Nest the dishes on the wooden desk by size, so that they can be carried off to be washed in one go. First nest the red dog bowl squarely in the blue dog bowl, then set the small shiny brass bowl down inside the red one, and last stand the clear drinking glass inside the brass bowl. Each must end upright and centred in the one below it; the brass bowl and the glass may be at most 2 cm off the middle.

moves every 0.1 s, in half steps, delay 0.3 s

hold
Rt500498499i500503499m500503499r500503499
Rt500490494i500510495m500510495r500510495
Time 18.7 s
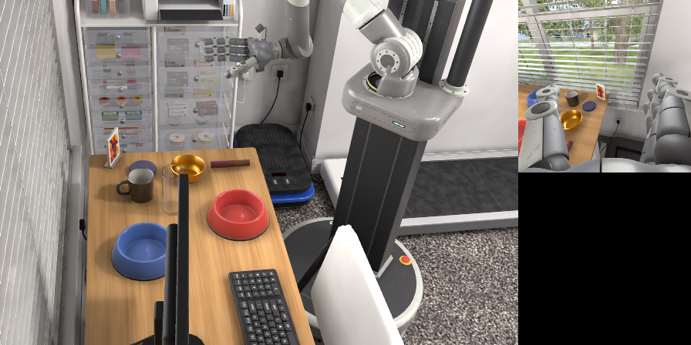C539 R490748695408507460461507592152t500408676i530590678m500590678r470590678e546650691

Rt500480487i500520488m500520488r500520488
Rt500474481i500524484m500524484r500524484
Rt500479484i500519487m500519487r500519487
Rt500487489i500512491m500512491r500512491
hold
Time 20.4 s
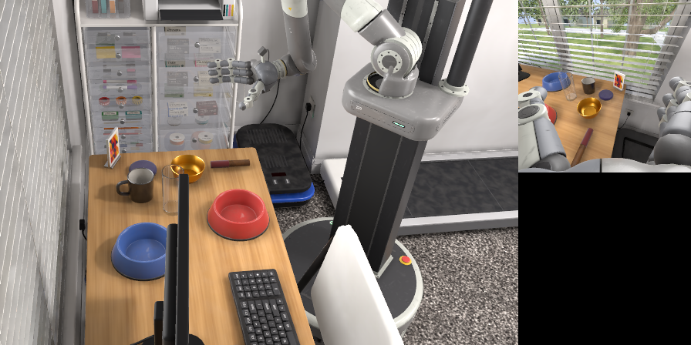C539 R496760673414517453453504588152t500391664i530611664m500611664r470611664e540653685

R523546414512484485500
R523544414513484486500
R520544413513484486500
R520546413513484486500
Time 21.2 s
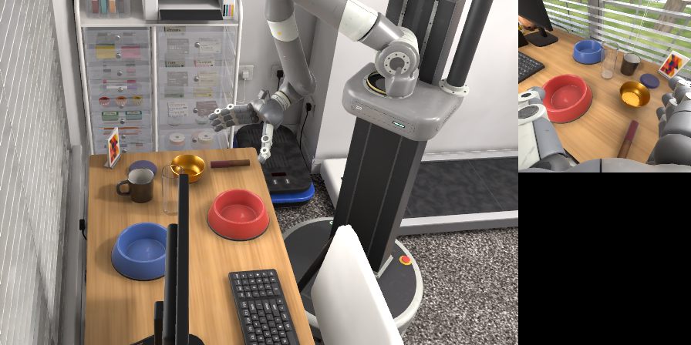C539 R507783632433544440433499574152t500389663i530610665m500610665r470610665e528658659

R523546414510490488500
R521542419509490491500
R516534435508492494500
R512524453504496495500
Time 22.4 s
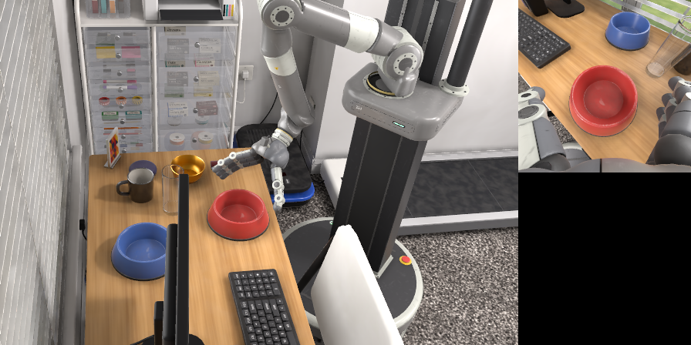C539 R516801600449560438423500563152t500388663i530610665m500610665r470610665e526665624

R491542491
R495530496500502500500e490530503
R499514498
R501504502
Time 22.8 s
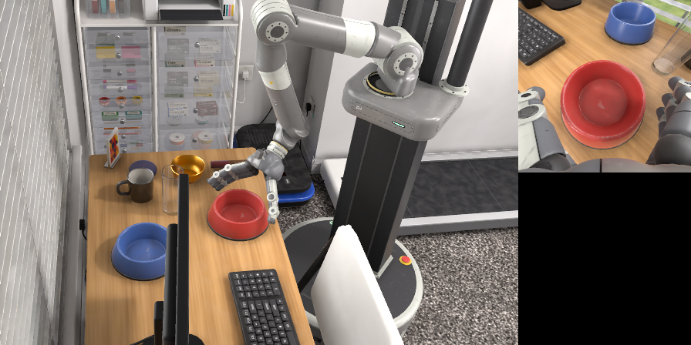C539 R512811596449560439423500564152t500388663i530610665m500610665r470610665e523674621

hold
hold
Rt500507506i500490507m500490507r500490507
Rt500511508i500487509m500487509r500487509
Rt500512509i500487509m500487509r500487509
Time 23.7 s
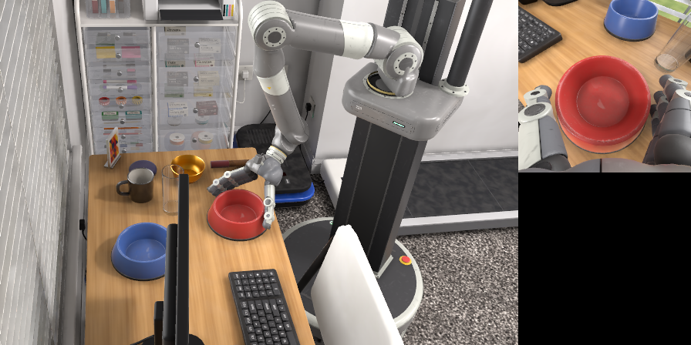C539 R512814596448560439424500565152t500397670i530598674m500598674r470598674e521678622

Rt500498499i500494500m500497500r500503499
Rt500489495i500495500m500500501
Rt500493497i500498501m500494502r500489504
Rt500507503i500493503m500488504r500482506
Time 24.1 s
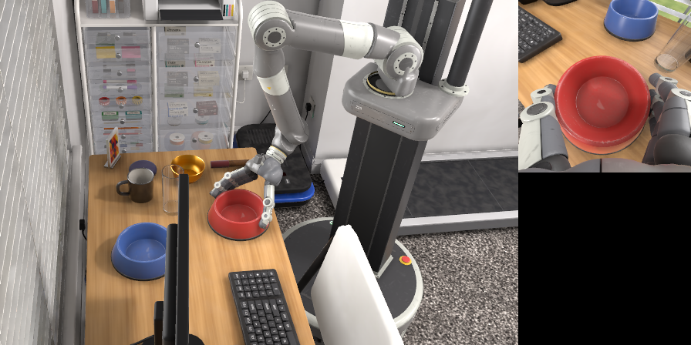C539 R512814596448560439424500565152t500407674i530583678m500587677r470594675e521678622

Rt500521508i500488503m500482504r500478507
Rt500523509i500487503m500484504r500481506
Rt500531511i500482500m500478501r500474503
Rm500477501r500473503
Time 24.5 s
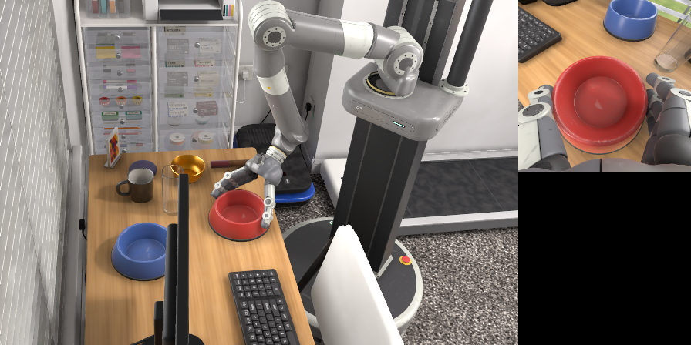C539 R512814596448560439424500565152t500401672i530578679m500582679r470589677e521678622

Ri500489499
Ri500491500
Rm500478503
Rt500530510
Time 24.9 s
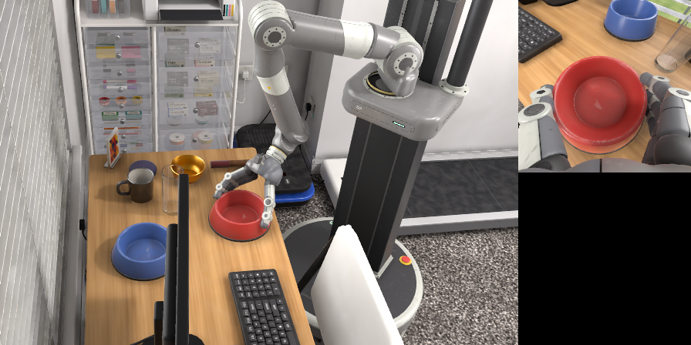C539 R512814596448560439424500565152t500403673i530569680m500581678r470588677e522678622

R498490496t500529510i500492501m500479503
R498472492
R490452476500502500500t500527510r500474505
R478440453500504500500
R464438431500504500500t500526509
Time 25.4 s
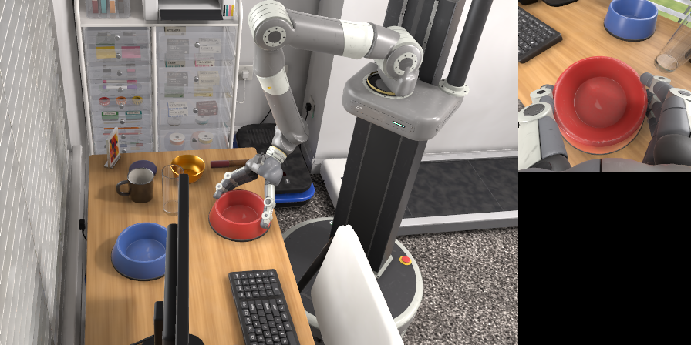C539 R512813596448560439424500565152t500403673i530569679m500581677r470588676e522677622

R452444421500504500500e547424464
R441452422500504500500t500525509e542438473
R434458426500506500500e539452475
R427464430500506500500e532464479
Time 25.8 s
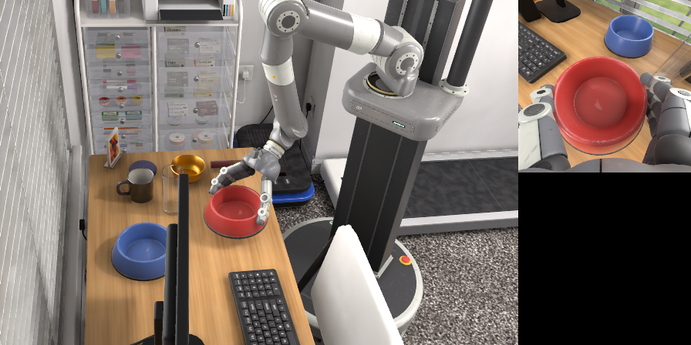C539 R507801586447560440425500566152t500403673i530569679m500581677r470588676e529663615

R420468433500506500500e522476486
R411474443501506502500e511488492
R406480450501506502500t500523509i500493501
R402486459500504500500
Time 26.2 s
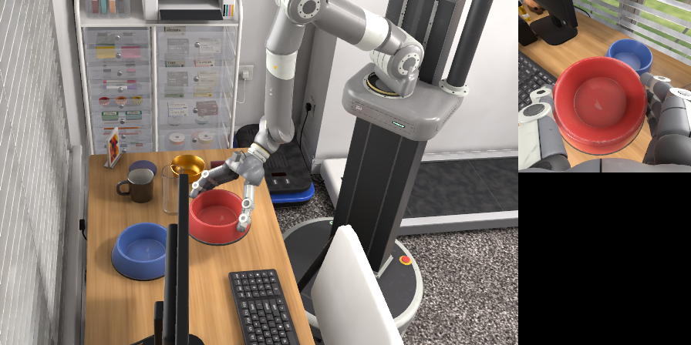C539 R493792570445560442428501569152t500403673i530569679m500581677r470588676e537652610

R397494468500504500500
R397506479500506500500e474536507
R401522488e465550511
R421536496501504502500e466556509
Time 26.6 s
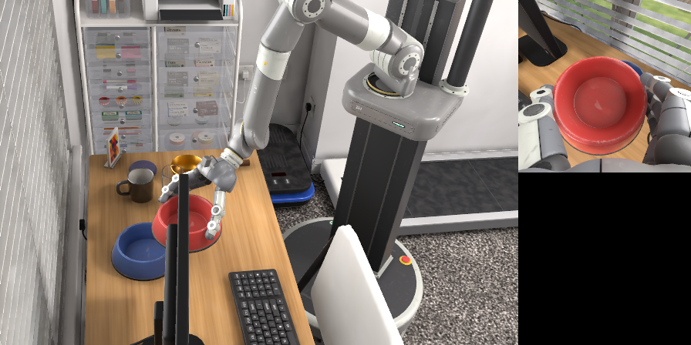C539 R473788557443560444431500572152t500402672i530569679m500581677r470588676e538652608

R454544503e473554500
R482536505500502500500
R496518505
hold
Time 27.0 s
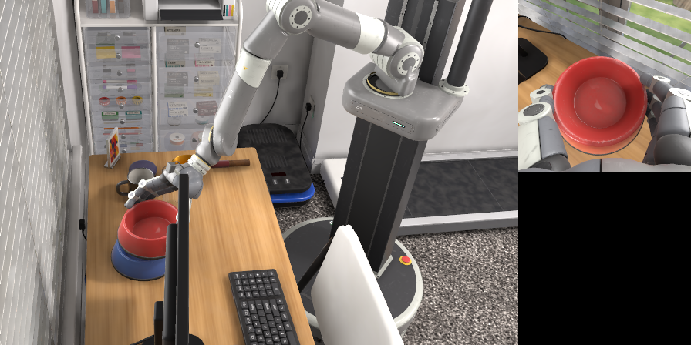C539 R451792554441560447433500574152t500402672i530569679m500581677r470588676e531662610

hold
Rt500522509
R500506500
R498520501
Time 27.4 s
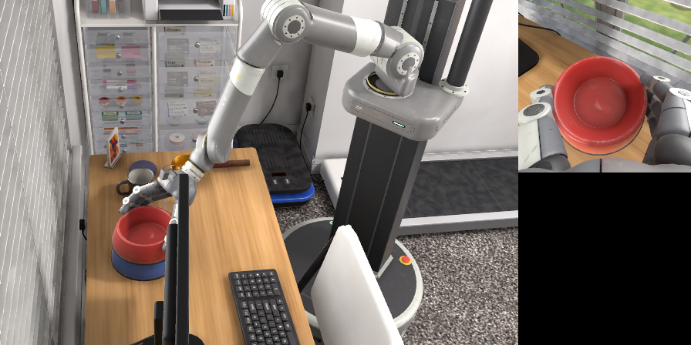C539 R449797554440560447434500575152t500402672i530569679m500581677r470588676e529667610

R498534501t500524509i500493501r500474505
R500542500
R502538499
R502528499
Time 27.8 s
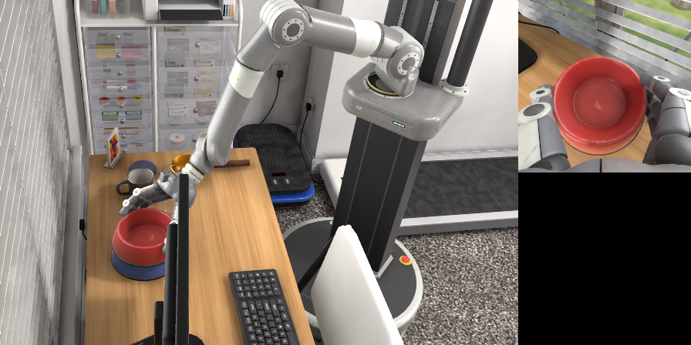C539 R449800554440560447434500575152t500401672i530568679m500580677r470587676e529668609

R502520499
R504518500t500522509
R504514500
hold
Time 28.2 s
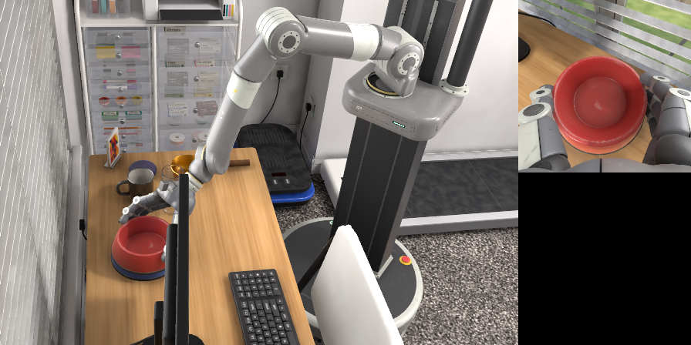C539 R448807554440560447434499575152t500402672i530569679m500581677r470587676e527675607

hold
R505508497t500521509i500496501m500481504r500478505
Rt500509504i500513499m500488504r500498501
Rt500508504i500529495m500498503r500514496
Rt500507504i500546484m500505502r500528488
Rt500505503i500539482m500502502r500528486
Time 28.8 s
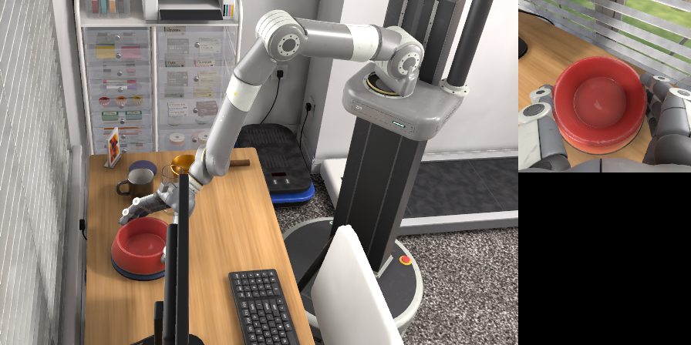C539 R448808555439560447434499575152t500401672i530569679m500581677r470587676e527677606

Ri500524486m500502501r500521487
Ri500512491m500503500r500510493
R499506503t500504502i500507495r500507495
Rt500505503i500505496
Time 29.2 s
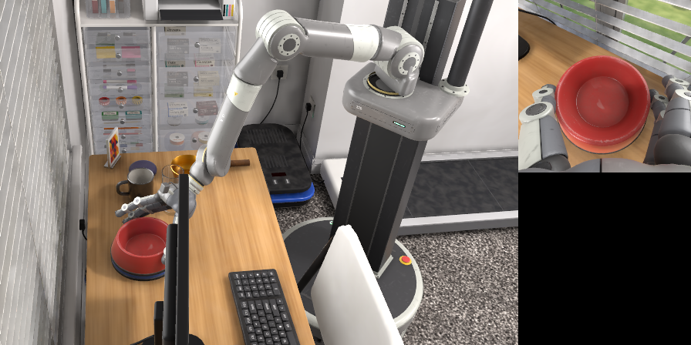C539 R449809554440560447434500575152t500404674i530609668m500588678r470611667e527677606

R500492500t500506503i500504497r500503498e500492504
R501472502t500506503e505474506
R506444503e515448508
R515418508t500503502m500499500e524424515
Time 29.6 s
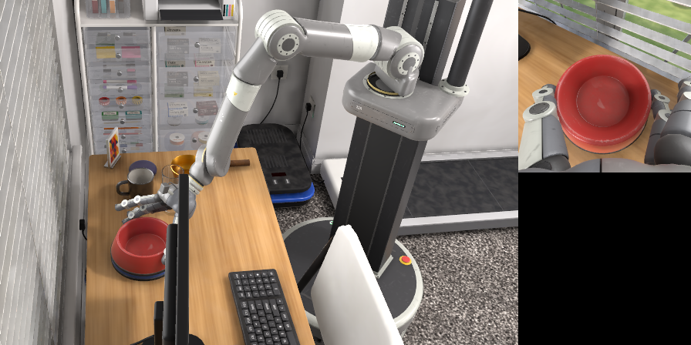C539 R449809554441560447434501575152t500404674i530622659m500591678r470623659e527677607

R521408518502498499500t500508500m500491500
R526410536t500510499m500487500r500501499
R528418553m500488500
R531428567t500507498m500489500e529424555
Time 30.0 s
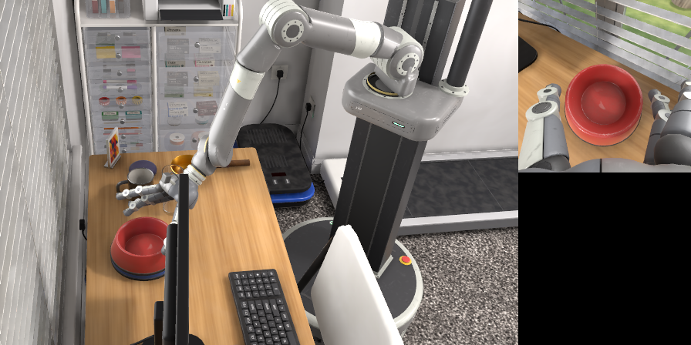C539 R450800555440560447434500575152t500409677i530625657m500591678r470624658e530666609

R532442578t500507499m500488500e524436564
R530456588501498497500t500507500m500489500e524446567
R530468593t500507500m500489500e519458567
R529478598t500507500m500489500
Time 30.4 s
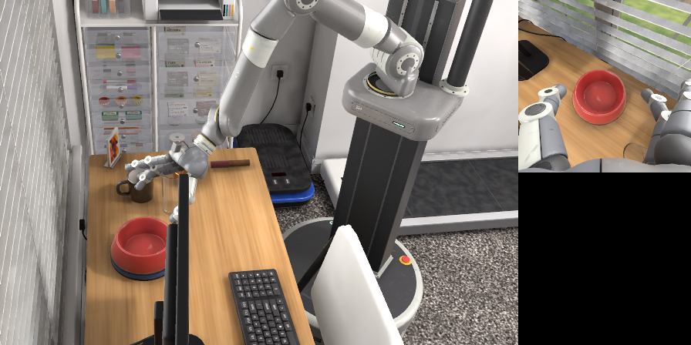C539 R457779566440561447434500575133t500420677i530625657m500576678r470623658e537648618

R524488602502498499500t500507499m500488500
R520498603t500508499m500488500
R520508603501498497500t500508500m500488500e498496566
R515512603t500509500m500488500e496504570
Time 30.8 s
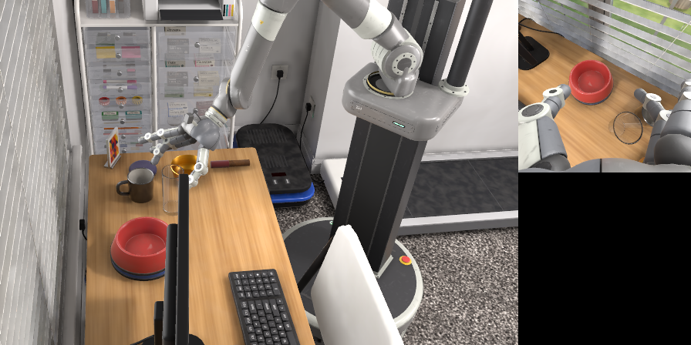C539 R463772586441562447433500574112t500428677i530625657m500563678r470623658e541638631

R513518602499498498500t500509500m500488500
R510526601t500510500m500495500
R506532598502498499500t500510500m500495500
R505538597t500510500
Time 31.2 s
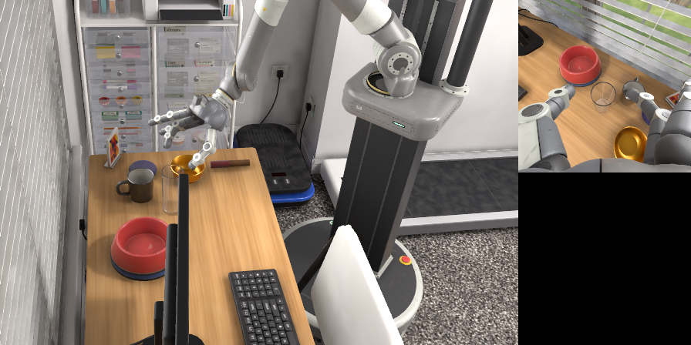C539 R467772606442563448432500574092t500435676i530625657m500551678r470623658e541636645

R502544594t500510500e481538559
R497550590501500497500t500506500m500499500e480546560
R494558584t500506499i500498502m500489498r500500499
R489566574t500503500i500501500m500499500r500502498
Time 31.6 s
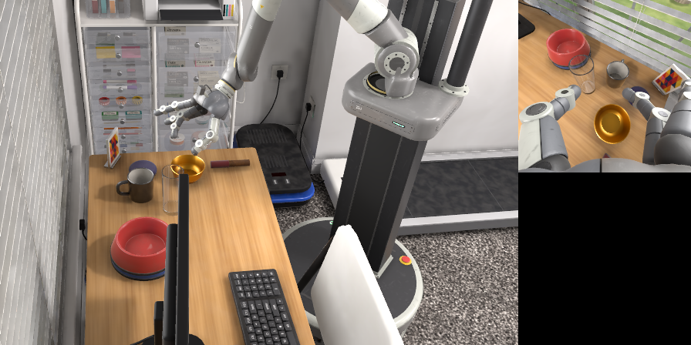C539 R468779630444563447431500573072t500447676i530625657m500542678r470623658e538642657

R488566551t500505500m500501500r500502498
R489556526r500503497
R491536509r500505496
R496516502
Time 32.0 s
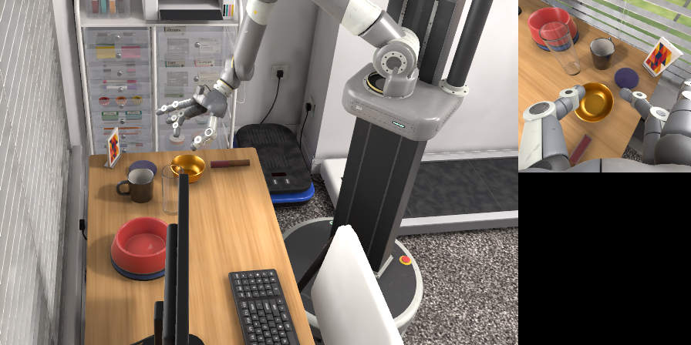C539 R467792649445564447431500572058t500454676i530624657m500535677r470621660e532654669

Rr500504496
Rr500501499
hold
R496508497t500509500m500492500
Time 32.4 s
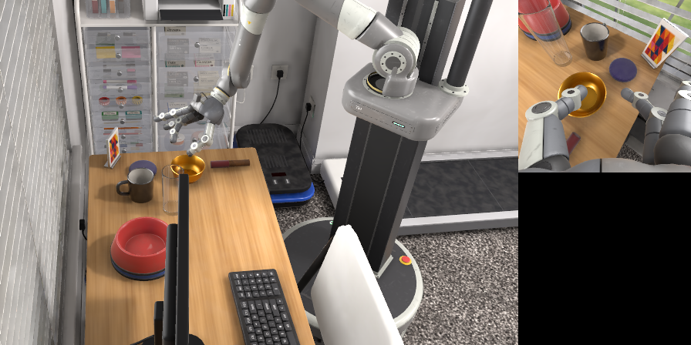C539 R465801652444564447431500572060t500457676i530624657m500540678r470624658e529662672

R492522493t500512500m500488500
R488536490t500512500m500488500
R486544491t500504500m500498500
R492542493t500508498i500499501m500490497r500497502
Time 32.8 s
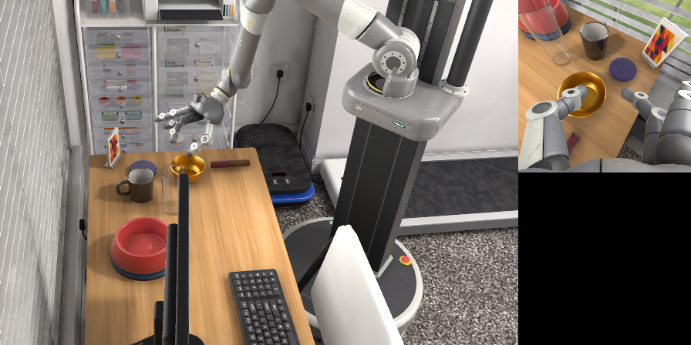C539 R465801652444564447431500573058t500458676i530624658m500539678r470625657e529663672

R495532496t500504500i500501499m500497500r500500499
R496518497t500507498i500499500m500490498r500499501
R499508498t500515495i500497503m500479493r500496504
Rt500503500i500501499m500497500r500501500
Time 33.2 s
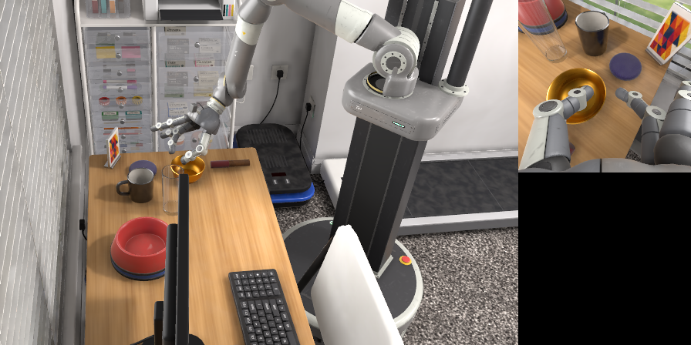C539 R462810650445564447431500573038t500468676i530624658m500529678r470624657e525671671

Rt500509498i500501499m500489497r500495504
Rt500494503i500504496m500512505r500503497
Rt500500502m500502503
Rt500500502m500502503
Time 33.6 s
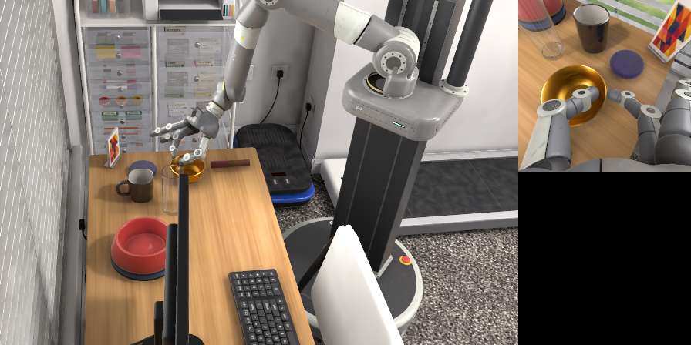C539 R462813650444564447431500573010t500479673i530621661m500512673r470622660e524674671

hold
Rt500504500m500496500
Rt500504500m500496500
Rt500504500m500496500
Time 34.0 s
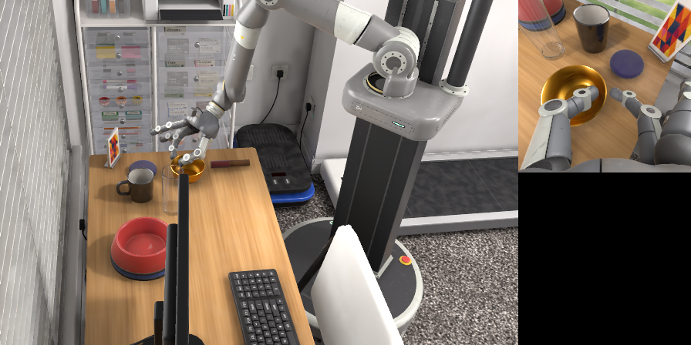C539 R462813650444564447431500573018t500478675i530624657m500518678r470624657e524674671

Rt500504500m500496500
Rt500504500m500496500
Rt500504500m500496500
Rt500504500m500496500
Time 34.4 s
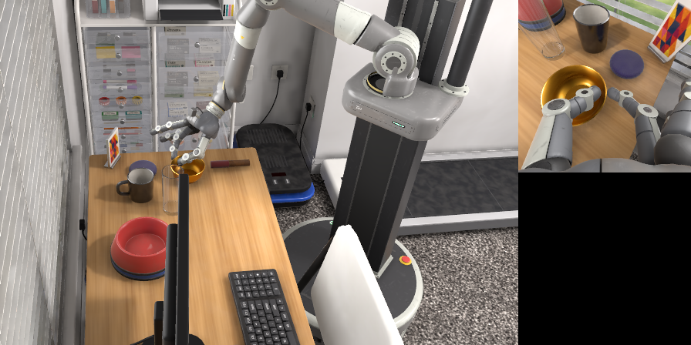C539 R462813650444564447431500573009t500482676i530625657m500514678r470624657e524674671

Rt500504500m500496500
Rt500504498i500499501m500493497r500499501
Rt500513494i500495505m500479489r500494505
Rt500521488i500493506m500467479r500493506
Rt500523487i500493506m500464477r500492506
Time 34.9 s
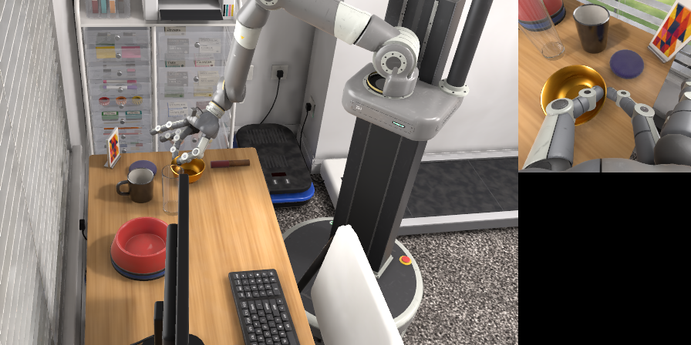C539 R462813650444564447431500573001t500486676i530625657m500510678r470624657e524674671

Rt500523488i500492506r500492506
Ri500492506r500492506
Ri500492506r500492505
Ri500492505r500492505
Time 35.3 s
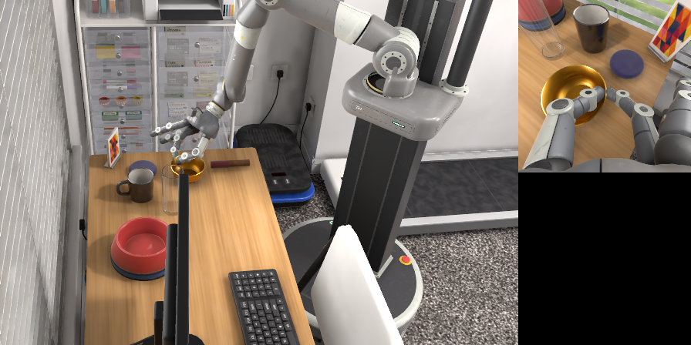C539 R462813650444564447431500573000t500488674i530619662m500508677r470618662e524674671

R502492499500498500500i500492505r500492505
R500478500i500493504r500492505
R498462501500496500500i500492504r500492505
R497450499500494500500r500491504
